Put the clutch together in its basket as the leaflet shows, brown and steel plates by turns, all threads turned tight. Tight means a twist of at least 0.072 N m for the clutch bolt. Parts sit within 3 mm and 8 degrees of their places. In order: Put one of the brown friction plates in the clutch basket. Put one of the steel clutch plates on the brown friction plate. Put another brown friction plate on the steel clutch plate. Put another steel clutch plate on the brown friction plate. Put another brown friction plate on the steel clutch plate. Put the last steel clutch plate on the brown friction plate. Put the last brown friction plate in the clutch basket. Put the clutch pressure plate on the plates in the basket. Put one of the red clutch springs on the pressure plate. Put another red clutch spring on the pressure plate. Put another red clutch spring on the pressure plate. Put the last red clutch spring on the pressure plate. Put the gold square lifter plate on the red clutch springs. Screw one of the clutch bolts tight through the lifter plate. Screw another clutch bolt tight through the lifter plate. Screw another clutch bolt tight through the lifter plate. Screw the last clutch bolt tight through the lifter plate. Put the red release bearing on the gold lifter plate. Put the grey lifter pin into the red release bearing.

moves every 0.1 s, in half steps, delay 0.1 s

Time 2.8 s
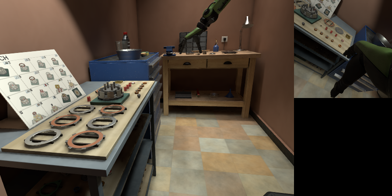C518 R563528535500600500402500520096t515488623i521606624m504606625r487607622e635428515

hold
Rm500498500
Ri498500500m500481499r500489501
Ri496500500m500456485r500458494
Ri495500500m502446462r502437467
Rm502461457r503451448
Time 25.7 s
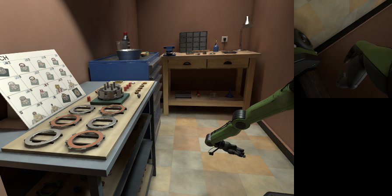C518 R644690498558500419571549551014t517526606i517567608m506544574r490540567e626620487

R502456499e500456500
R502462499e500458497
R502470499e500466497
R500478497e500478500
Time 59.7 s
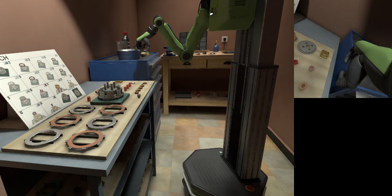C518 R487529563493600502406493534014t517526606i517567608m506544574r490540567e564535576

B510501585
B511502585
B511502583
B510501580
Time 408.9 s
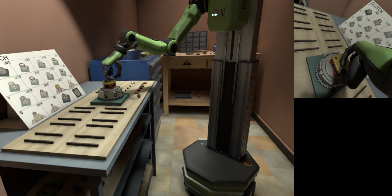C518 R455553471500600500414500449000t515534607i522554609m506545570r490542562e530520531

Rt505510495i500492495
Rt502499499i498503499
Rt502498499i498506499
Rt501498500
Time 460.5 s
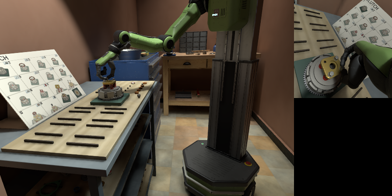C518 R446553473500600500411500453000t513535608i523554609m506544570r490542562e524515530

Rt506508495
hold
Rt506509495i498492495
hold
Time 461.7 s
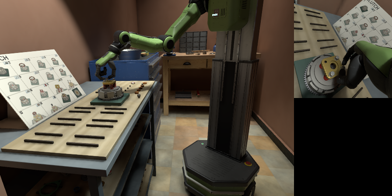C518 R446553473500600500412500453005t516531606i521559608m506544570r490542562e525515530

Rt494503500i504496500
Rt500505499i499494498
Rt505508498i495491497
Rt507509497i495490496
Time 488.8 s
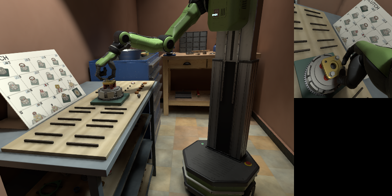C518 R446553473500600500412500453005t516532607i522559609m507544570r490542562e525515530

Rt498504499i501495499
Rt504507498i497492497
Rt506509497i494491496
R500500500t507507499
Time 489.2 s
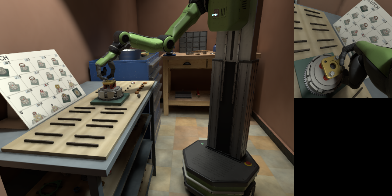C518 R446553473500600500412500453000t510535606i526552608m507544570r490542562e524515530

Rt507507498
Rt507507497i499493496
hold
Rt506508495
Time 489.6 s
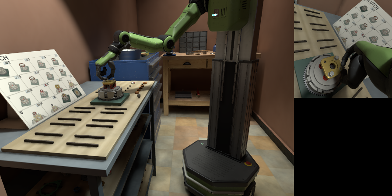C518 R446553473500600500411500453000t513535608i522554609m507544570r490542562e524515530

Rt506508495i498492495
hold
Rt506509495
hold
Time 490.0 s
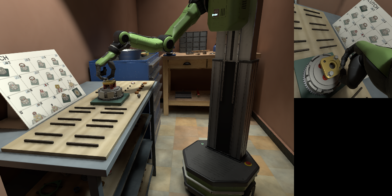C518 R446553473500600500411500454000t516534607i522554609m507544570r490542562e524515530

Rt502500499i497501499
Rt502499499i497504499
Rt502498499i498505499
Rt500498499i501503500
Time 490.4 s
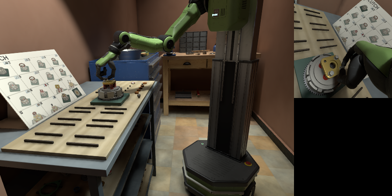C518 R446553473500600500412500453002t518533607i519556608m507544570r490542562e525515530

Rt495500500i505501501
Rt491501500i507498500
Rt491502500i507497500
Rt495503500i503496500
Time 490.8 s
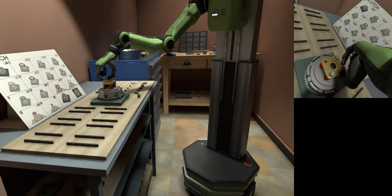C518 R446553473500600500412500453004t514532607i524558609m507544570r490542562e525515530

Rt501506499i498493498
Rt506509497i495490496
Rt507509497i495491496
Rt507507498
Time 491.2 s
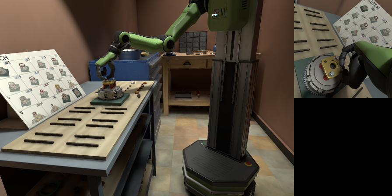C518 R446553473500600500412500453000t510536607i526552608m507544570r490542562e524515530

Rt507507497
Rt507507496
Rt508507496i495493495
hold
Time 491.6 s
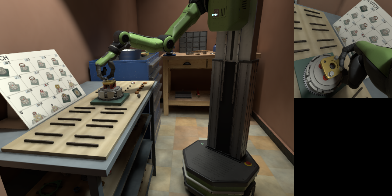C518 R446553473500600500411500453000t511535607i526552609m507544570r490542562e524515530

Rt508508495i496493495
hold
Rt505510495i501493495
hold
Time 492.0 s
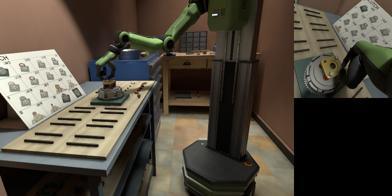C518 R446553473500600500411500453000t517534607i519554609m507544570r490542562e524515530

Rt502500499i500502499
Rt501498499i498505500
Rt500498499i499505500
Rt496499500i503502500
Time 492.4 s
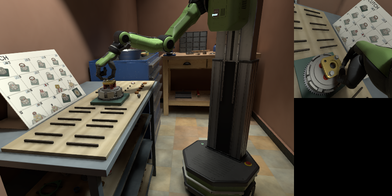C518 R446553473500600500412500453003t519533607i519556608m507544570r490542562e525515530

R498500501t492501500i507499500
Rt491502500i508497500
Rt494503500i505496500
Rt499504499i500494499
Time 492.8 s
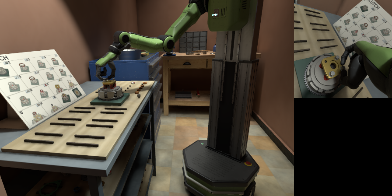C518 R446553473500600500412500453003t511532607i525557609m507544570r490542562e525515530

Rt504508498i496492497
Rt506509497i494491496
Rt507507498
Ri497492496
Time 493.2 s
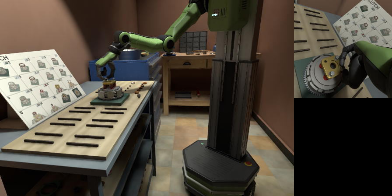C518 R446553473500600500412500453000t510536607i524553609m507544570r490542562e525515530

Rt507507497i500493496
Rt507507496i499492495
Ri497492494
Rt507508495
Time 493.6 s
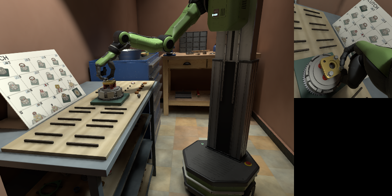C518 R446553473500600500411500454000t513535608i524554610m507544570r490542562e524515530

Ri497492494
Rt507509495
hold
Rt503500499i499501499
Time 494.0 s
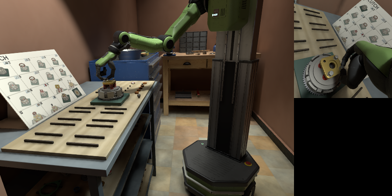C518 R446553473500600500411500454000t516534607i520554609m507544570r490542562e524515530

Rt503498499i499504499
hold
Rt499498500i502503500
Rt494500500i506500500
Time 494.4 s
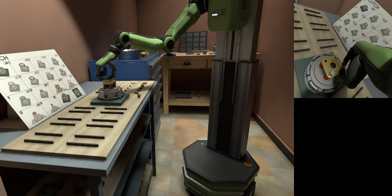C518 R447553473500600500412500453004t519532606i519558608m507544570r490542562e525515530

Rt491501500i508498500
Rt491502500i506497500
Rt496504499i501495499
Rt502507499i497492498
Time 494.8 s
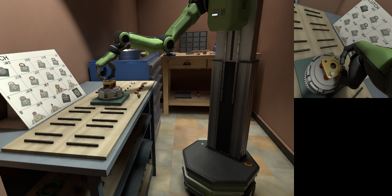C518 R446553473500600500412500453003t510532607i527557609m507544570r490542562e525515530

Rt506509497i495490496
Rt508507498
hold
hold
Rt506507496i495493495
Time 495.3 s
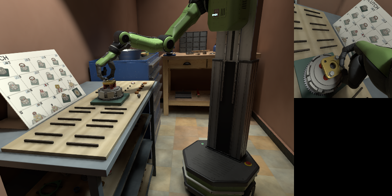C518 R446553473500600500411500453000t512535607i526552609m507544570r490542562e524515530

Rt507507496
hold
Rt507508496i498493496
Rt507509496
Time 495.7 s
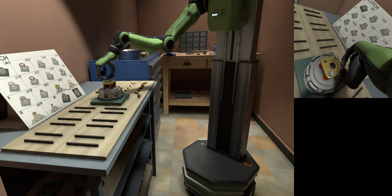C518 R446553473500600500411500453000t513534607i521553609m507544570r490542562e524515530

hold
Rt504500499i500501499
Rt504499499i500503500
Rt503498499i499505500
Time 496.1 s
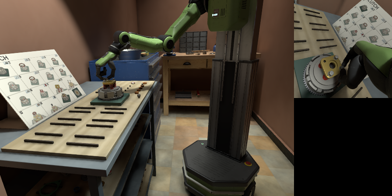C518 R446553473500600500411500454000t516534607i519554609m507544570r490542562e524515530

Rt501498499i501504500
Rt496500500i504501500
Rt492501500i508498500
Rt490502500i507497500
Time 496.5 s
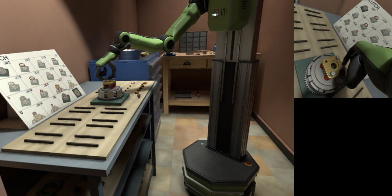C518 R447553472500600500412500453005t517531607i520559609m507544570r490542562e525515530

Rt494503499i504496499
Rt500505499i499494498
Rt505508498i495491497
Rt507509497i495491496
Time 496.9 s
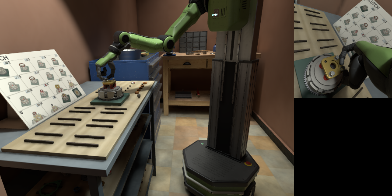C518 R446553473500600500412500453000t509535606i526554608m507544570r490542562e525515530

Rt507507498
hold
Rt507507497
Rt507507496
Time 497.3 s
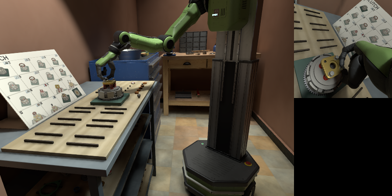C518 R446553473500600500411500453000t511536607i525552608m507544570r490542562e524515530

Rt507507496
Rt508507495i495494495
Ri495494496
hold
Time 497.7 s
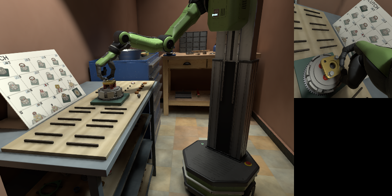C518 R446553473500600500411500453000t514535607i524552609m507544570r490542562e524515530

Rt505509496
Rt501500499i499502499
Rt501498499i499505499
hold
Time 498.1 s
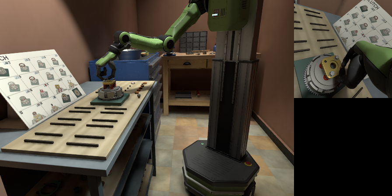C518 R446553473500600500412500453001t518533607i519554609m507544570r490542562e525515530

Rt497499499i502502500
Rt493500500i506499500
Rt490501500i508497500
Rt493502500i506497500
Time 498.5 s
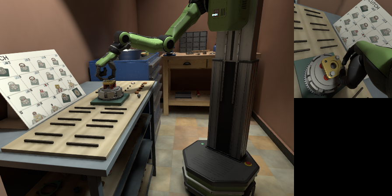C518 R446554473500600500412500453005t515532606i522558608m507544570r490542562e525515530

Rt498504500i501495500
Rt504507499i497492498
Rt506510497i494490496
R500500500t507507498
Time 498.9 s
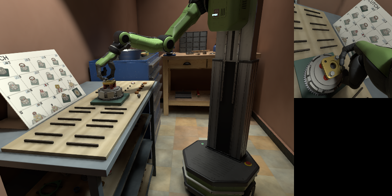C518 R446553473500600500412500453000t510535606i526552608m507544570r490542562e525515530

hold
Ri497493495
Rt506508496
hold
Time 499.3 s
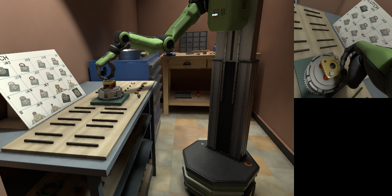C518 R446553473500600500412500453000t513535608i523553609m507544570r490542562e524515530

Rt506508495
Ri499492495
Rt506509495
hold
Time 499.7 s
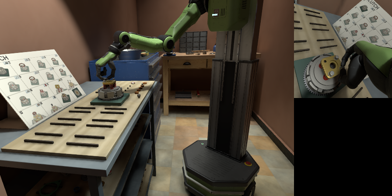C518 R446553473500600500411500453000t516534607i521554609m507544570r490542562e524515530

Rt502500499i499501499
Rt501499499i498504499
Rt501498499i498505500
Rt499499499i501503500
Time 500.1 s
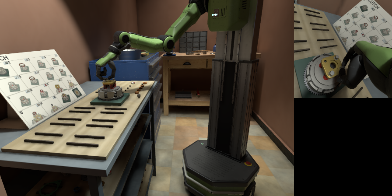C518 R446554473500600500412500453002t518533607i519556608m507544570r490542562e525515530

Rt495500500i505501500
Rt491501500i508498500
Rt491502500i507497500
Rt495503500i503496500
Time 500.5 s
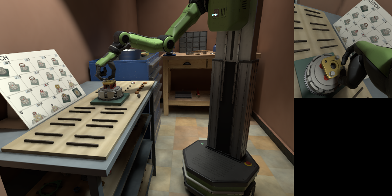C518 R446554473500600500412500453004t514532607i524558608m507544570r490542562e525515530

Rt501506499i498493498
Rt506509498i495491497
Rt507509497i495491496
Rt507506498i496493496
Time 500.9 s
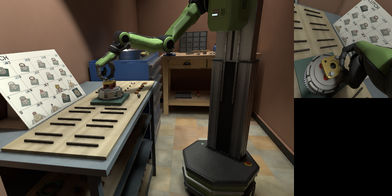C518 R446553473500600500412500453000t510536607i525552608m507544570r490542562e524515530

Rt507506497
hold
Rt507507496
Rt507507496i495493495
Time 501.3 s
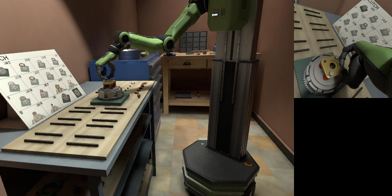C518 R446553473500600500411500453000t512535607i525552609m507544570r490542562e524515530

Rt508508496
Ri497493495
hold
Rt505509495
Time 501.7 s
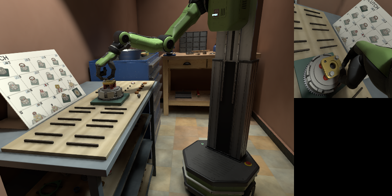C518 R446553473500600500411500453000t516534608i519554609m507544570r490542562e524515530

Rt502500499i500502500
Rt502498499i500505500
Rt500498499i500505500
Rt496499499i503502499
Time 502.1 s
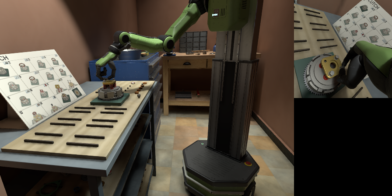C518 R446553473500600500412500453003t518533607i519556609m507544570r490542562e525515530

Rt493501500i507499500
Rt491502500i508497500
Rt494503500i505496500
Rt499504499i500495498
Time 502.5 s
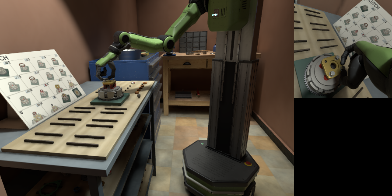C518 R446554473500600500412500453003t512532607i525557609m507544570r490542562e525515530

Rt504508498i496492497
Rt506509497i494490496
Rt507507498i496493497
hold
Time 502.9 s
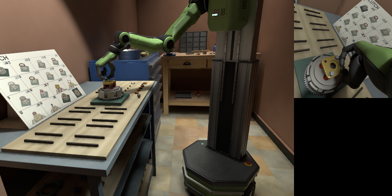C518 R446553473500600500412500453000t510536607i525552608m507544570r490542562e524515530

hold
hold
Ri495493495
hold
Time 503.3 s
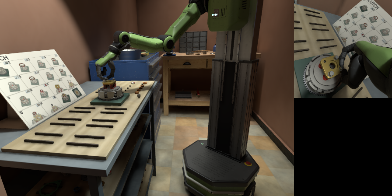C518 R446553473500600500411500453000t512535607i526552609m507544570r490542562e524515530

hold
Rt505508496i499493496
hold
Rt502508496i500493496
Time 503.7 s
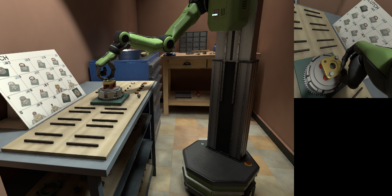C518 R446553473500600500412500453000t513534608i522554609m507544570r490542562e524515530

Rt499503498i502498498
Rt496500499i503502499
Rt497499499i503503499
Rt500498499i500504500
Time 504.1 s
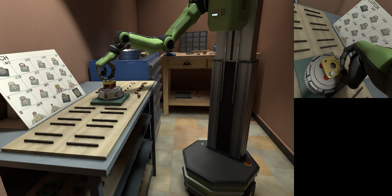C518 R446554473500600500412500453000t512535607i525553608m507544570r490542562e525515530

Rt504498500i496504501
Rt507498500i494503500
Rt501500500i500501500
Rt499500500i500501500m500500501
